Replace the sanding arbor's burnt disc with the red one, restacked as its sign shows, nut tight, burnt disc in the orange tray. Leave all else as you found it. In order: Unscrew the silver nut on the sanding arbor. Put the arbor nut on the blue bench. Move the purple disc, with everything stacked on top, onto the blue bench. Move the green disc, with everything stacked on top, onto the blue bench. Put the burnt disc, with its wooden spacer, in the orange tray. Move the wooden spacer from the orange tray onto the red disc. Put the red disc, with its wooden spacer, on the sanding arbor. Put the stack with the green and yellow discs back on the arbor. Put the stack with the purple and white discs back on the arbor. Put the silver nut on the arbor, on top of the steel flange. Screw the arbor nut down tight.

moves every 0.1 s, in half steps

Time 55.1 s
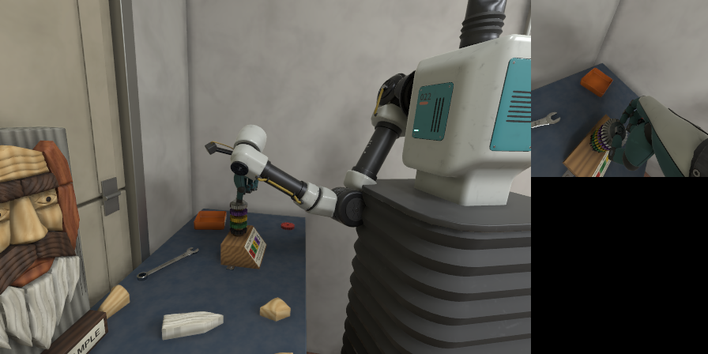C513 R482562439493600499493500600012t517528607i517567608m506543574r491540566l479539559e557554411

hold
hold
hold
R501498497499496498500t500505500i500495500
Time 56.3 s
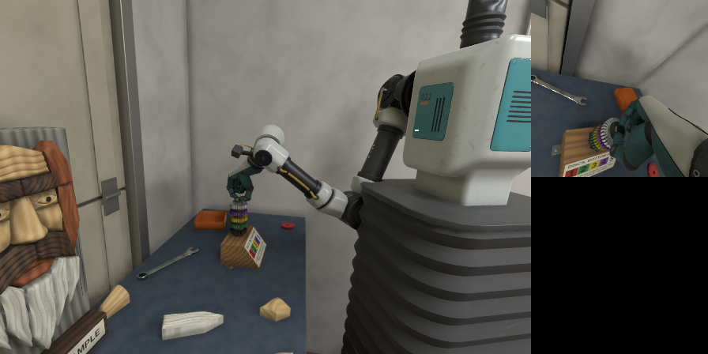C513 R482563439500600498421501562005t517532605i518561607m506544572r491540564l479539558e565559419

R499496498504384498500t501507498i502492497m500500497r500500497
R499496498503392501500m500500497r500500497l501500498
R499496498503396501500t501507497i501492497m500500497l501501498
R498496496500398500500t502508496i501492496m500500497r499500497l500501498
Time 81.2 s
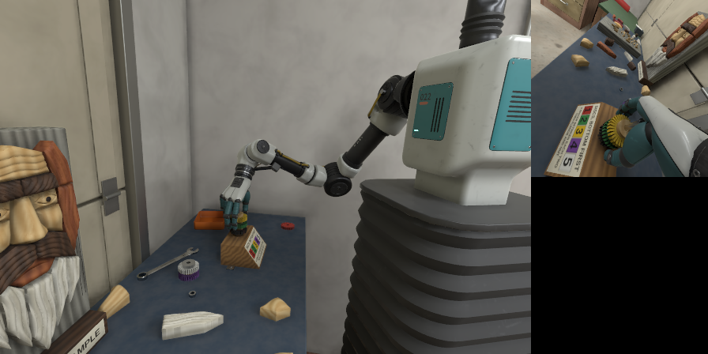C513 R481579439500600500461500408065t515507625i524587626m506587626r490540566l478539559e565549469

hold
Rt500502500i500500499m500499500
Rt500506499i499499499m500498499r500500498l501500498
Rt500509499i499498500m500497499r500500497
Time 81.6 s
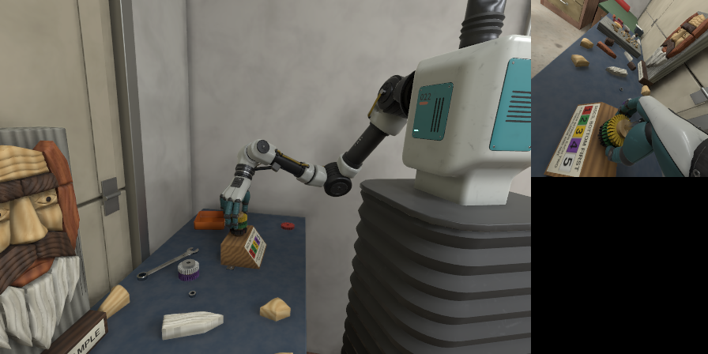C513 R482579439500600500461500408052t515514625i524581625m506581626r490540566l478539559e565549469

Ri499496500m500495499l501501497
R501492497t500508499i500495500m500494499r500500497
R501482497r500500497l501501498
R501466497r500500497l500500498
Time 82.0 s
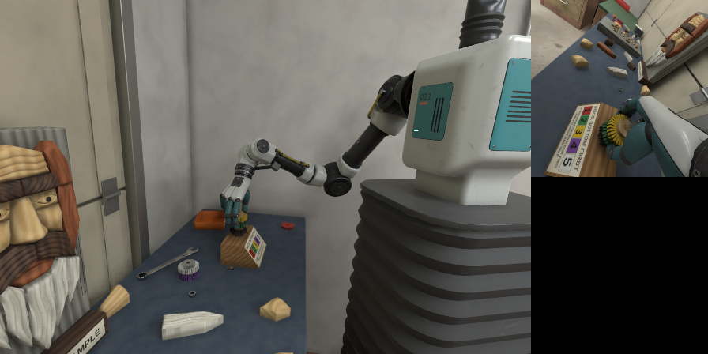C513 R481578439500600500461500408049t515515624i524580626m506580625r490540562l479540556e564549470

R501450497r500500497l500500498
R501440497
R501436497r500501497l500501498
R502436499
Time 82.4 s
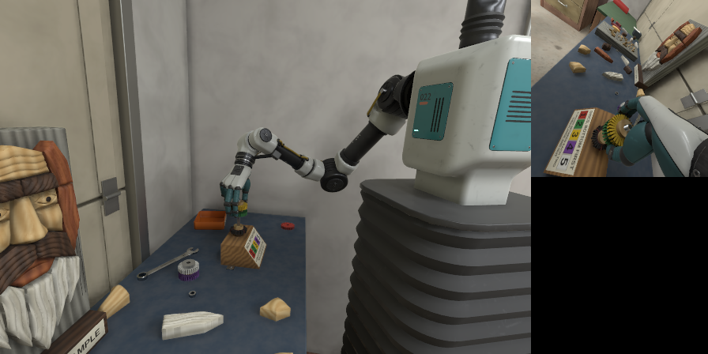C513 R481568439500600500461500408049t515515624i524579626m506579625r490540559l478540553e562546473

R501434497
R501438497r500501498l500501498
R501446497
R502462499
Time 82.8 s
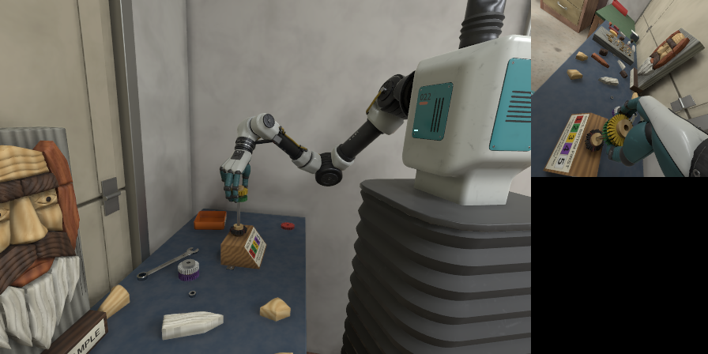C513 R481556439500600500461500408049t515515624i524579626m506579625r490541556l478542551e558541477

Rr500502499
hold
R501498497
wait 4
R500496496
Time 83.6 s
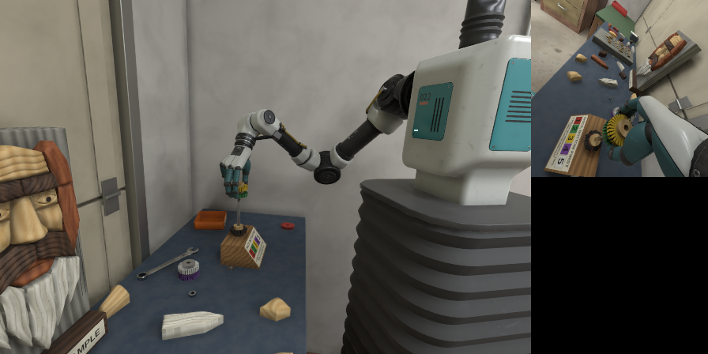C513 R481554439500600500461500408049t515515624i524579626m506579625r490543555l478542551e558540477

hold
hold
hold
R502488513
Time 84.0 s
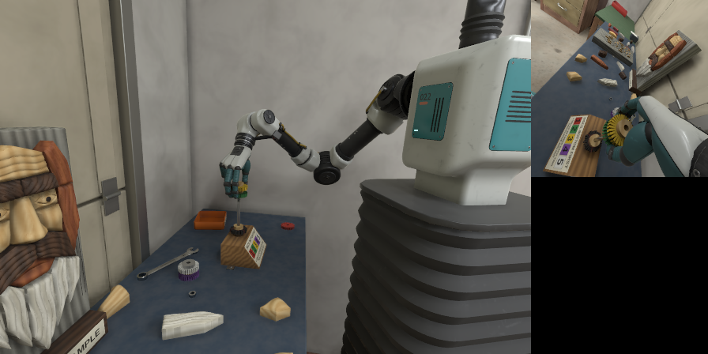C513 R481554439500600500461500408049t515515624i524579626m506579625r490543555l478542551e557541477

R502482530
R500486558
R501498578
R501514591
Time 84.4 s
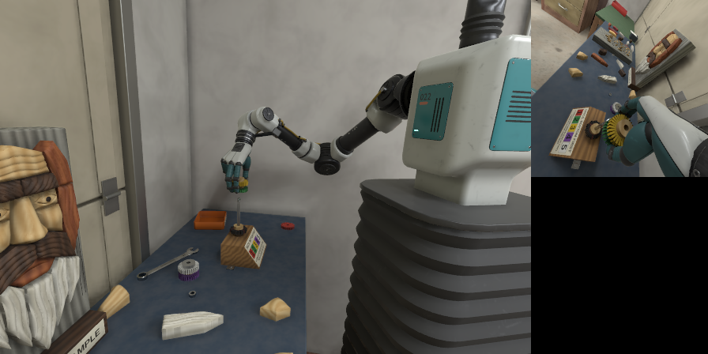C513 R481553449500600500461500408049t515515624i524579626m506579625r490543555l478542551e560532488

R501530591
R501544585
R500556579
R500566570
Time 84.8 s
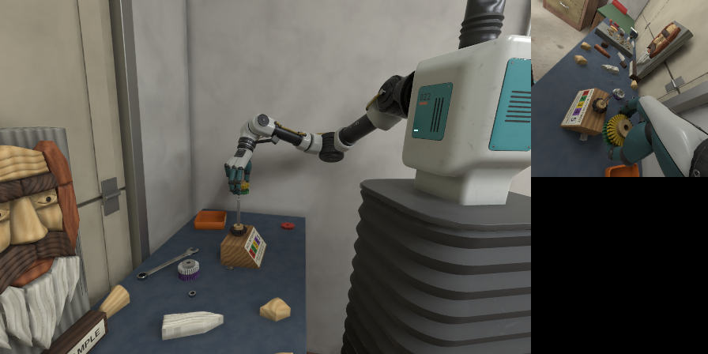C513 R481561466500600500461500408049t515515624i524579626m506579625r490543555l478542551e566524497

R500576563
R501584551
R501590542
R502594530
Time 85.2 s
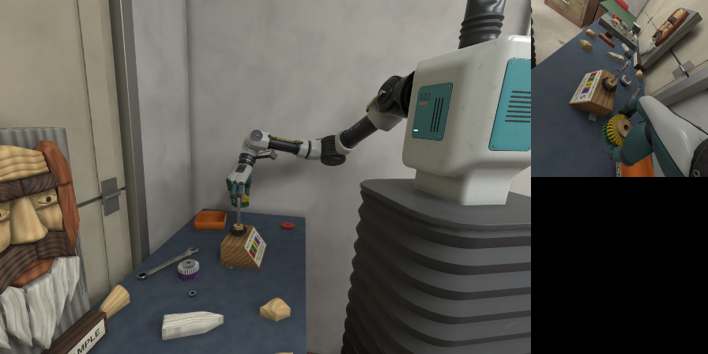C513 R481578478500600500461500408049t515515624i524579626m506579625r490543555l478542551e567528494

R500594522
R500590513
R502580508
R501560502t501509499
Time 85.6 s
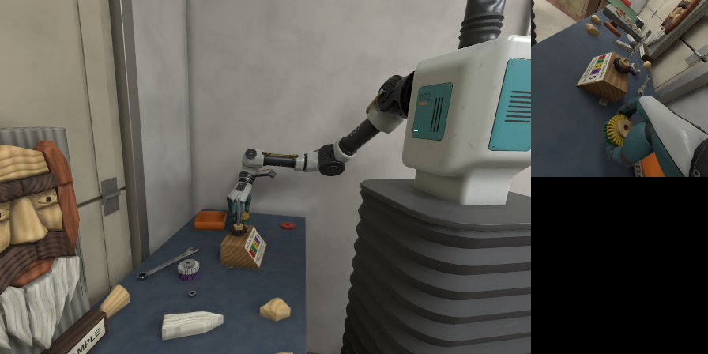C513 R481596482500600500461500408049t515515624i524579626m506579625r490543555l478542551e564536486

R502540499
R502522499
R502514499500502500500
hold
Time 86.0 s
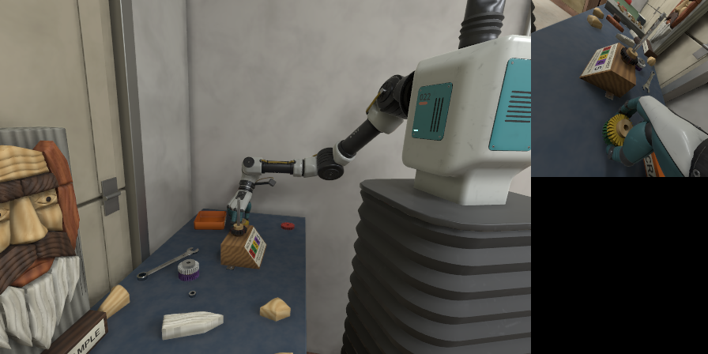C513 R481603482500600500461500408049t516515624i524579626m506579625r490543555l478542551e562538483

R503500496
hold
hold
hold
R502498499500498500500t500504500i500498500m500498500
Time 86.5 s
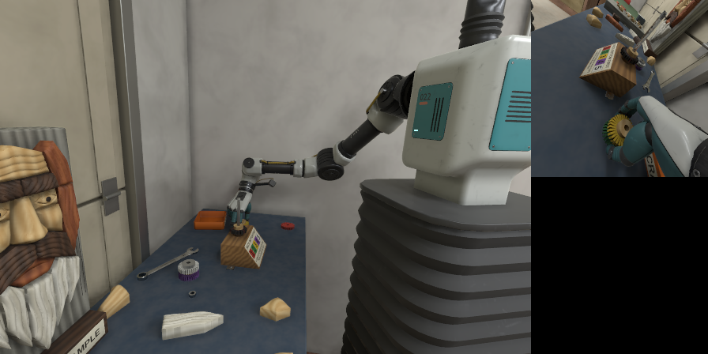C513 R481603482500600500461500408049t516515624i524579626m506579625r490543555l478542551e562538483

Rt501500500i500499500m500499500
Rt500498500i500502500m500502500
R501494497t500496500i500505500m500504500
R501480497t499493500i500508500m500508500r500499502l500499501
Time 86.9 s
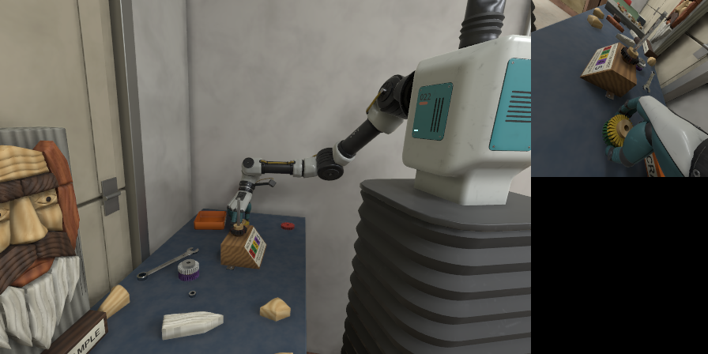C513 R481603482500600500462500408053t516513624i524582626m506581625r490543555l478542551e562538483

R501462497i500506500r500498506l501497503
R502448499i500502500m500503500r500499504l500499504
R501442497500502500500r500497504l501499503
R501446488499512498500r500499505l501500505
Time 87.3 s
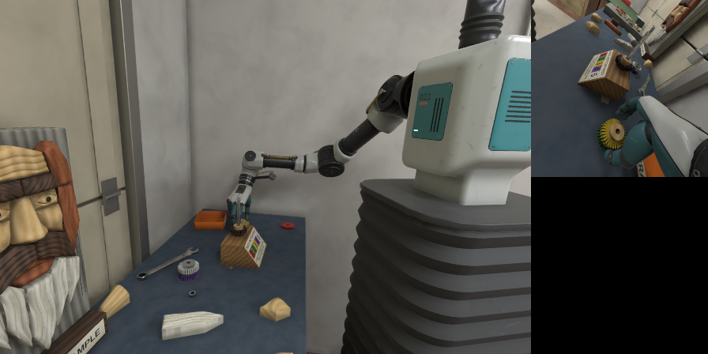C513 R481595482500600500461500408065t515507624i524587626m506587625r490541560l478540554e564535487

R503450479496524497500
R502456468495532498500r500501503l500500504
R502456461494538496500r500500502
R501458457494540496500
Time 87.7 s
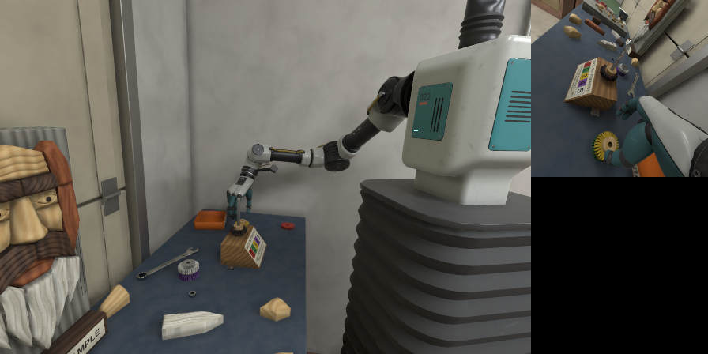C513 R481586476502600497444498417065t515507624i524587626m506587625r490540565l479539559e571531493

R501458457494540496500
R501460454492540497500
R502460456492540497500
R501462457492540497500
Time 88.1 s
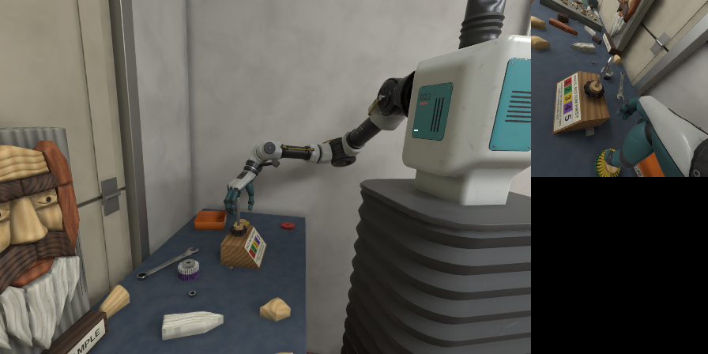C513 R481579468502600492424496435065t515507624i524587626m506587625r490540566l479539560e577528497

R500460455491540496500
R501460454491540496500
R501460454493540495500
R501462454494540496500
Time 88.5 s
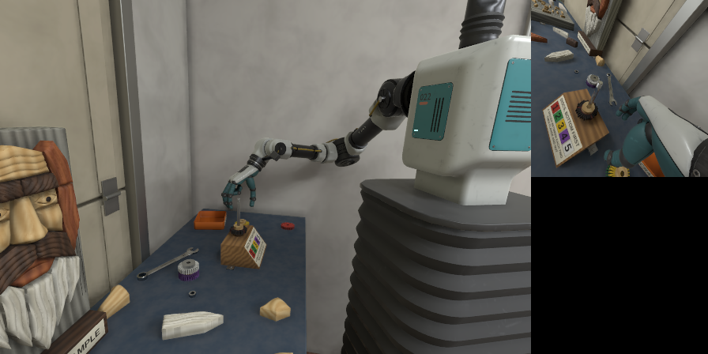C513 R481571460502599486409496459065t515507624i524587626m506587625r490540566l479539560e580529497

R500462455494540496500
R501462454494540496500
R500462455494540496500
R501462454492540497500
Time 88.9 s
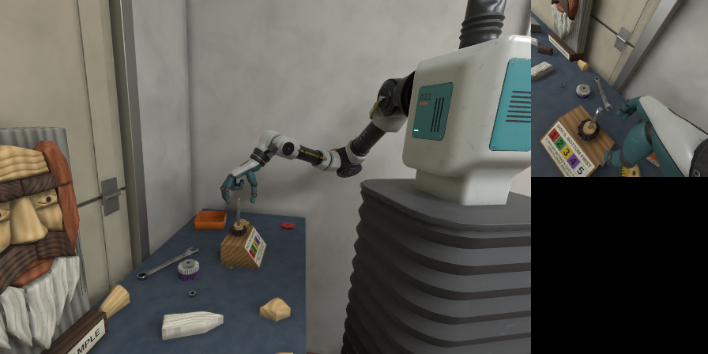C513 R481564451500598481401497485065t515507624i524587626m506587625r490540566l479539560e579539489

R500462455494540496500
R501462454494540496500
R501464454494538496500
R501476462494530496500
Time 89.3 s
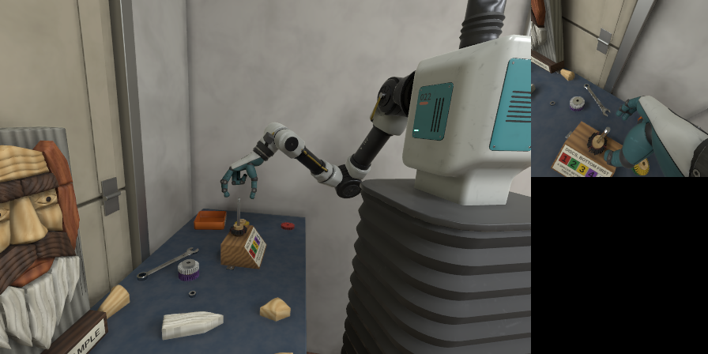C513 R482557443495597477401498513065t515507624i524587626m506587625r490540566l479539560e574553469

R499496471496522497500
R501526484
R501556493
R502574499
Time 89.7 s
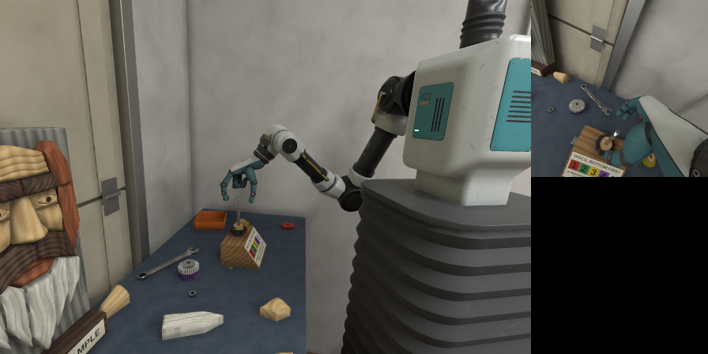C513 R481561439494597476403500522065t515507624i524587626m506587625r490540566l479539560e575558456

R502580499500500500500
R504578498
R501576497
R501564497
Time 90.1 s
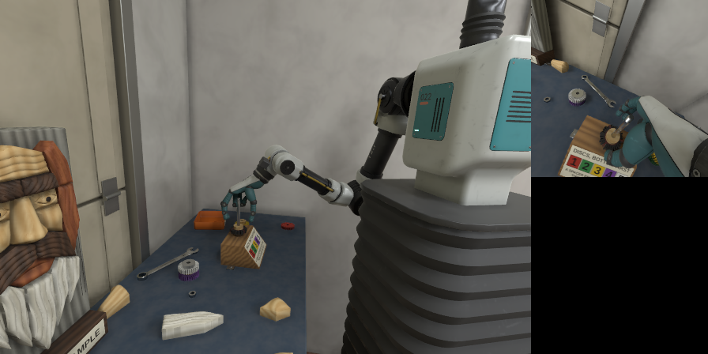C513 R482577439495597475403500522065t515507624i524587626m506587625r490540566l479539560e582561453

R501548497
R501526497
hold
hold
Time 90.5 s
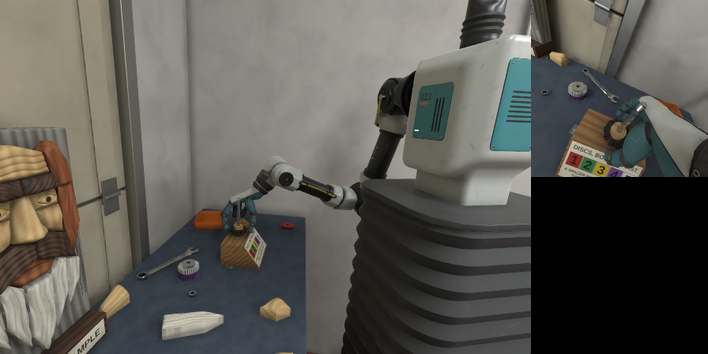C513 R482584439494597475403500522065t515507624i524587626m506587625r490540566l479539560e585561451

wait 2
Rt500506500i500495500m500494500
Rt500502500i499500500m500499500
Rt500507500i499498500m500497500r500500499l500500499
Ri500496500m500495500r499500500l500499500
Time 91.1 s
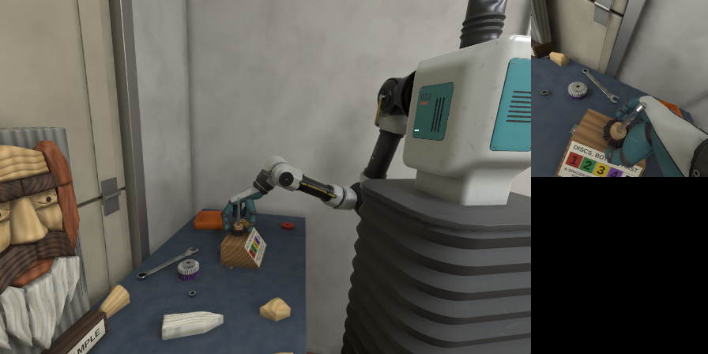C513 R482584439494597475403500522059t515510624i523585626m506584625r490540566l479539559e585561451

Ri500496500m500495500
Rt500504500i500496500m500495500r500500501
Rt500499500i500495500m500499500
Rt500501500i500499500
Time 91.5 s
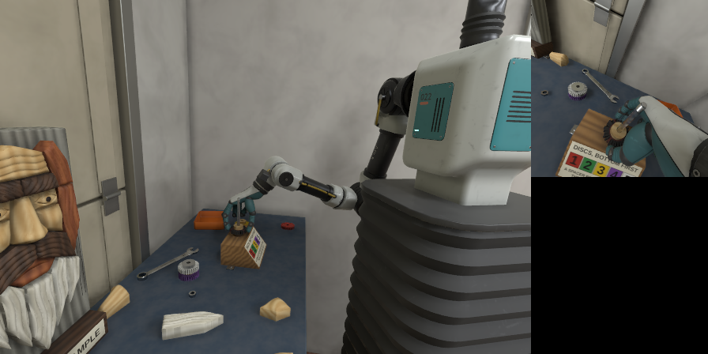C513 R482584439494597475403500522051t515514624i523579626m506580626r490540566l478539560e585561451

Rt500505499i500499499m500497499r500500498l501501499
Rt501510499i500498499m500495499r500500497l501501497
R499496498t500508499m500496499r500500497
R499488498t500509499i500495500m500494499r500500497l501500497
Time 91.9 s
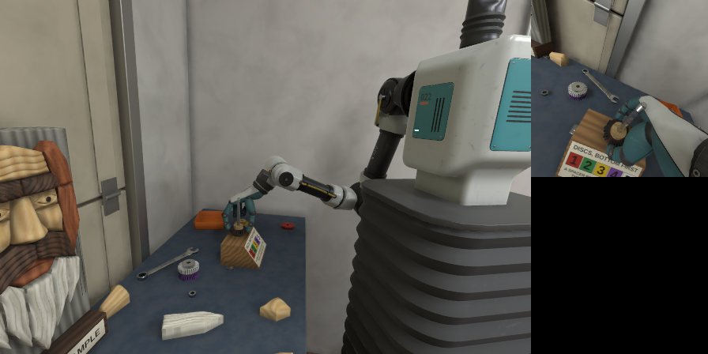C513 R482584439494597475403500522049t515515624i524579625m506579625r490540564l479539557e585561451

R499476498r500500497
R501458497r500500497l500500498
R501446497r500500497l500500498
R501440497
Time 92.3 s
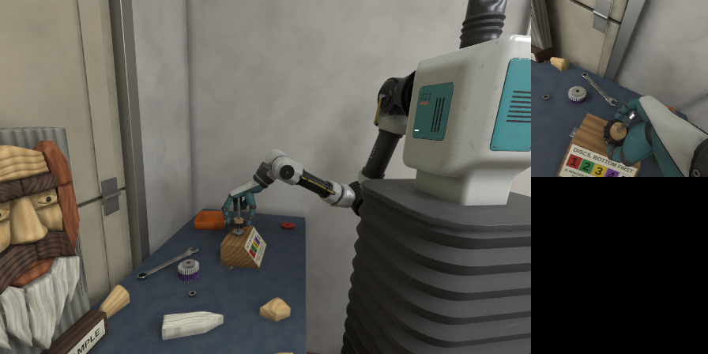C513 R482577439494597475403500522048t515515624i524578625m506579625r490540560l479539555e582561452

R499438498i499497500r500501497l500501498
R499438498
R501438497
R501436497r499501499l500501498
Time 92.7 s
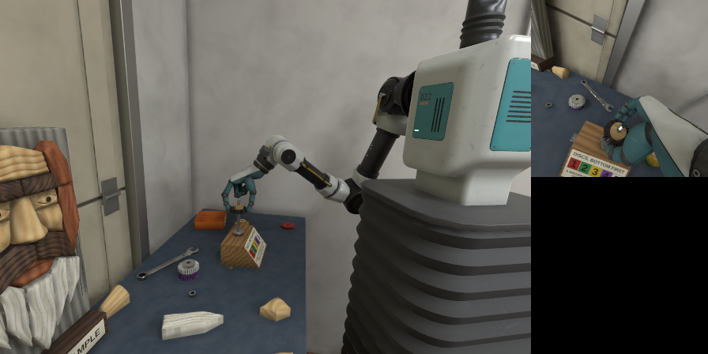C513 R481566439494597475403500522048t515515624i523578626m506579625r490541558l479540553e577559455

R501438497
R499444498
R501454497r500501499
R501472497
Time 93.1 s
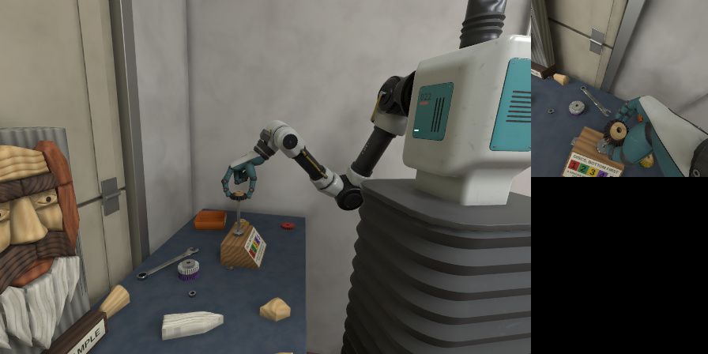C513 R481555439494597475403500522048t515515624i523578626m506579625r490542557l478541551e571557457

hold
hold
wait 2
R495486507500504500500
R488478520500510500500
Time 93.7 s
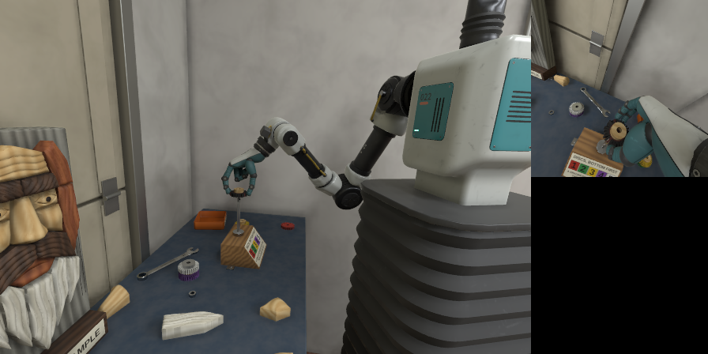C513 R481554439494597475403500523048t515515624i523578626m506579625r490542556l478541551e570556458

R476482541500516500500
R465500558500522500500
R456518576500526500500
R452532583500530500500
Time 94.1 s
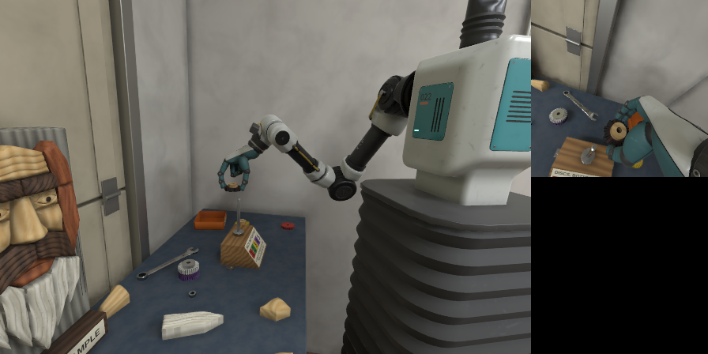C513 R475553451491597476407500536048t515515624i523578626m506579625r490542556l478541551e568551468

R451540585502530499500
R452546583503530501500
R451550581501530502500
R453552580501532502500
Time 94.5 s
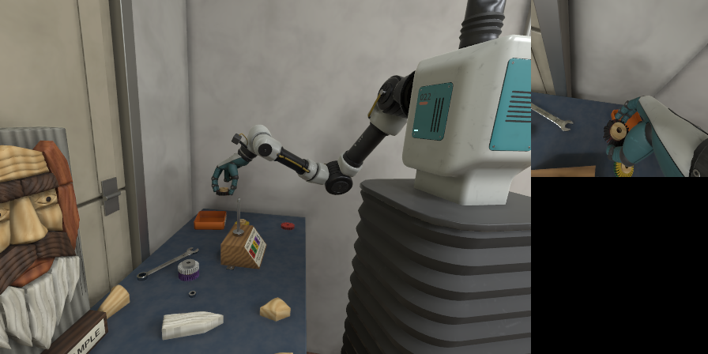C513 R465563468487597478416501554048t515515624i523578626m506579625r490542556l478541551e566548472

R455554579501532502500
R456560576503532501500
R457564574503532501500
R458566571502530499500
